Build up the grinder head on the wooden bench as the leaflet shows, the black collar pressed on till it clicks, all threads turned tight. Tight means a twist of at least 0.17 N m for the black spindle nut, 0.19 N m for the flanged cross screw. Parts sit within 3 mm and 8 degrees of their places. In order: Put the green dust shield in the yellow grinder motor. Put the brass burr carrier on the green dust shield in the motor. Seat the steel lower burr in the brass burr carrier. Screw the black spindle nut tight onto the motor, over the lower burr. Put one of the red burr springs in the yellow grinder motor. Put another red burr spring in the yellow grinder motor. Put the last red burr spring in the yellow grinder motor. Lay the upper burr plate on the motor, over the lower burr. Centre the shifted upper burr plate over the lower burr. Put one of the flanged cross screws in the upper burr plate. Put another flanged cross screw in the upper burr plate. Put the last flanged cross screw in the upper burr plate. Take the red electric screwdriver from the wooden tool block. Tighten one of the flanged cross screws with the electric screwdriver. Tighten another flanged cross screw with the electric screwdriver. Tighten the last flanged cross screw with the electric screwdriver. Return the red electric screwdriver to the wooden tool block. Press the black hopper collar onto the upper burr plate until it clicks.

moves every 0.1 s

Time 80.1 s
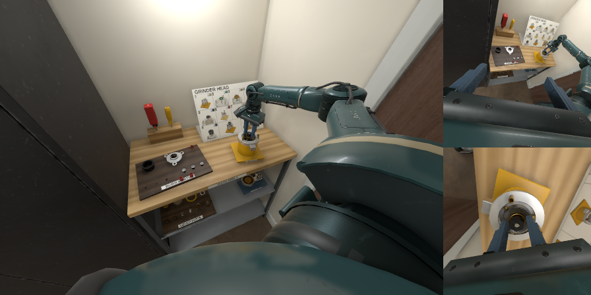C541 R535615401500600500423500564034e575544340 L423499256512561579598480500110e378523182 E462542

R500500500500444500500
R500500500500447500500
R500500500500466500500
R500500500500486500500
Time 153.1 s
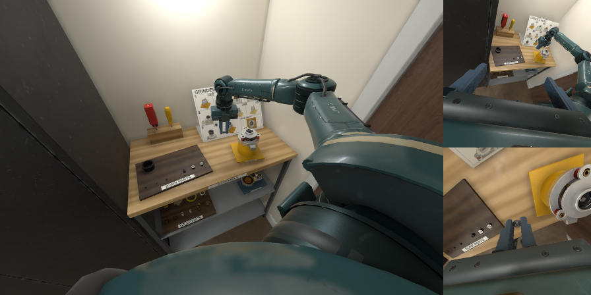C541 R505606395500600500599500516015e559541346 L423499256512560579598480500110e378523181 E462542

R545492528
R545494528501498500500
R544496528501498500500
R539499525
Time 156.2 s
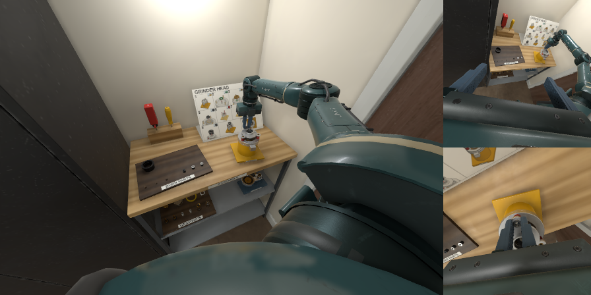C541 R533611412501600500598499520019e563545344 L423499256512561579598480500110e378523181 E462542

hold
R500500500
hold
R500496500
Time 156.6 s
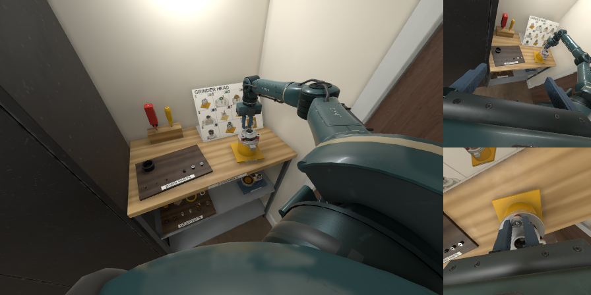C541 R532611412501600500598499520022e563545344 L423499256512561579598480500110e378523181 E462542

R500490500
R500486500
R499485499500499500504
R489487493500496500500
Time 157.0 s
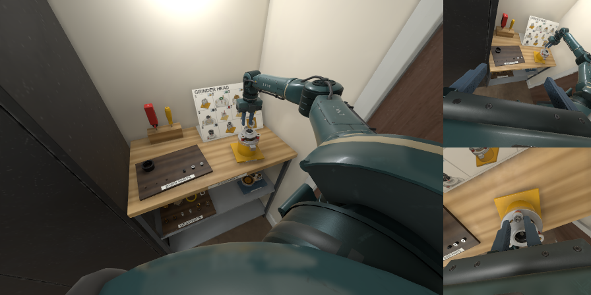C541 R532606412500600500598499521026e564543344 L423499256512561579598480500110e378523181 E462542

R477490485500493500500
R464495477500491500500
R457500472500491500500
R453505470500491500500
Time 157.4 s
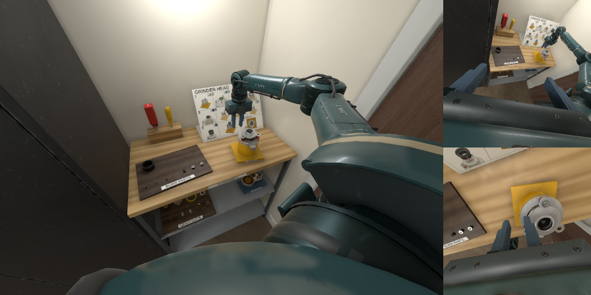C541 R517604402500600501594499533026e564542344 L423499256512561579598480500110e378523181 E462542

R453508469499491500500
R453511469499491500500
R453512470500492501500
R454514471500492501500e480502504
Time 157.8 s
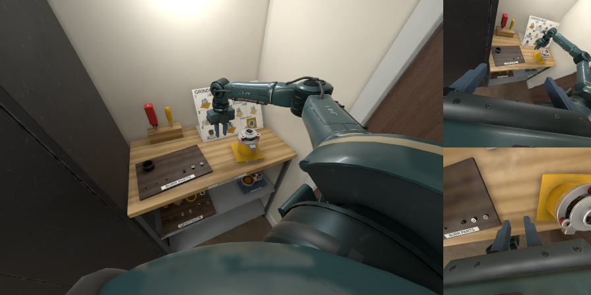C541 R497609390500600501590500544026e559543346 L423499256512561579598480500110e378523181 E462542

R455516471500492500500
R455518471500492500500
R456521471500492500500
R458524473500491500500
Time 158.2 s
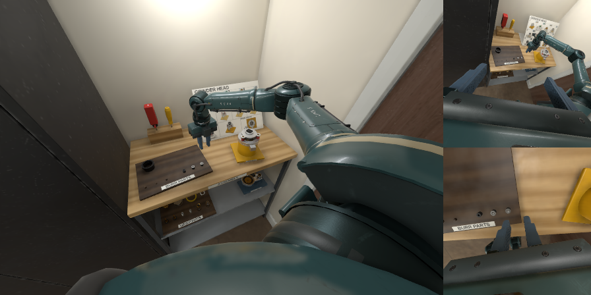C541 R478617377500600500584500555026e547545347 L423499256512561579598480500110e378523181 E462542

R461528474499491500500
R468530479500493501500
R476530485500494501500
R486526491500496500500
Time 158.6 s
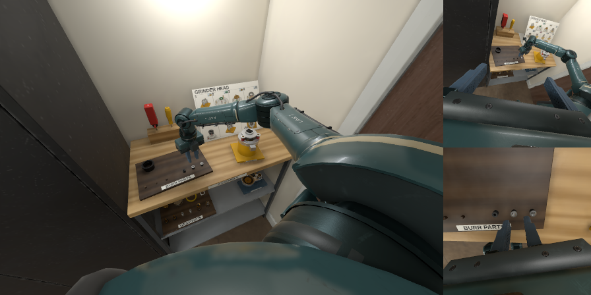C541 R466629370500600500578500563026e536552347 L423499256512561579598480500110e378523181 E462542

R493519496500497500500
R498511499
hold
hold
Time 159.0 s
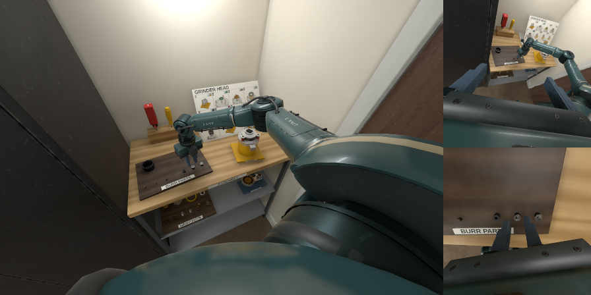C541 R465633369500600500577500564026e533554346 L423499256512561579598480500110e378523181 E462542

hold
R500507500
R500514500
R500516500
R500513500
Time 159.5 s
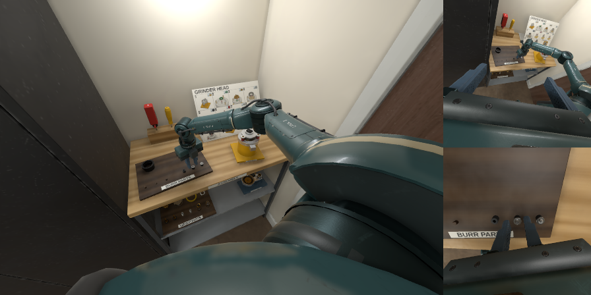C541 R465637369500600500577500564026e532557345 L423499256512561579598480500110e378523181 E462542

hold
R500503500
hold
R500500500500500500484
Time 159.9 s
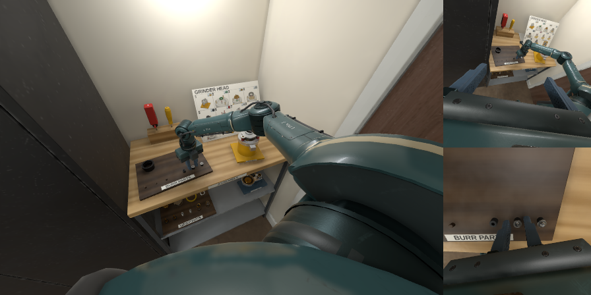C541 R465639369500600500577500564026e532558345 L423499256512561579598480500110e378523181 E462542

hold
hold
hold
hold
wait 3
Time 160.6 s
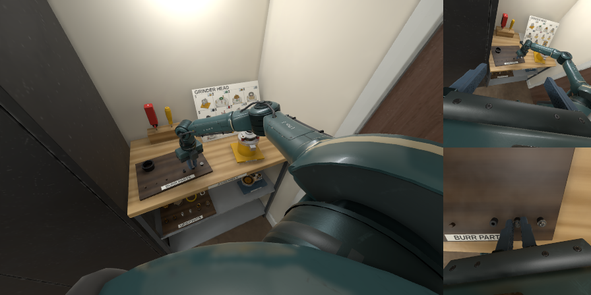C541 R465639369500600500577500564015e532558345 L423499256512561579598480500110e378523181 E462542

R500490500
R502478501
R508465504500501500500
R518460507500502500500
